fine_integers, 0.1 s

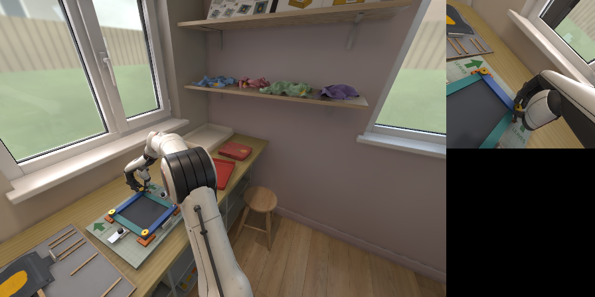R 755 -50 868, 0 -1 -100, 82 57 -1, 16, tips 22 48 176, 34 87 178, 8 84 177, -14 60 80, -31 59 72. Base. Camera 9 94 1452, 64 -59 -49, -68 -73 0
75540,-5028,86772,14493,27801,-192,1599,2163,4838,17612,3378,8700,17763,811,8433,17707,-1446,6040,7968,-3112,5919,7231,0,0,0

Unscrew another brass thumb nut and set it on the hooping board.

75561,-4934,86672,9982,29776,-11,98,2268,6252,17203,3235,7970,17515,798,7828,17471,-1469,6030,7981,-3047,5914,7221,-7,8,0
